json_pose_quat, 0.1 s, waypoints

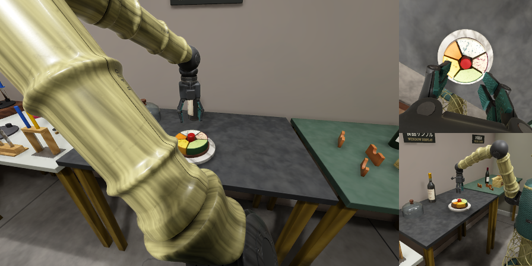R 328 -665 188, -1 0 -100, -88 -48 1, 70. Base. Head -70 32. Camera 79 -85 492, 29 -80 -52, -94 -34 0
{"arm": {"position": [0.328, -0.665, 0.188], "rotation": [0.003, 0.860, -0.510, -0.004], "gripper": 0.070}, "base": [0.000, 0.000, 0.000], "head": [-1.227, 0.552]}

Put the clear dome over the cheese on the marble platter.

{"arm": {"position": [0.328, -0.665, 0.187], "rotation": [0.004, 0.860, -0.510, -0.005]}, "base": [0.049, -0.001, -0.037], "head": [-1.222, 0.553]}
